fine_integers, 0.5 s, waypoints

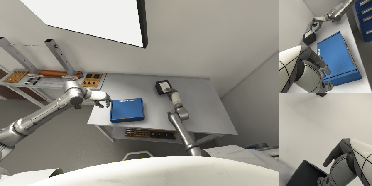R 624 -310 857, 87 12 -47, 47 6 88, 16, tips 15 28 134, 17 73 135, 6 47 80, -11 43 71. L 492 196 936, 0 3 -100, -26 97 3, 16, tips 16 -34 134, 24 -66 135, 6 -67 135, -11 -68 131. Base. Head -6 53. Camera 128 -7 1535, 60 -7 -80, -11 -99 0
62358,-30996,85712,14739,16835,10062,1623,1484,2781,13390,1681,7343,13510,637,4704,8009,-1063,4336,7110,49153,19598,93589,-4049,31128,468,1587,1587,-3438,13435,2438,-6620,13550,639,-6671,13530,-1113,-6776,13109,0,0,0,-1089,9234

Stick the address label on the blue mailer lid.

62411,-30956,85745,14737,16832,10053,821,1621,3355,13389,1665,6808,13519,585,4694,8034,-1064,4401,7110,49153,19599,93588,-4049,31126,466,1608,1559,-3422,13436,2438,-6638,13555,637,-6677,13528,-1114,-6771,13112,11,3,2,-1094,9233
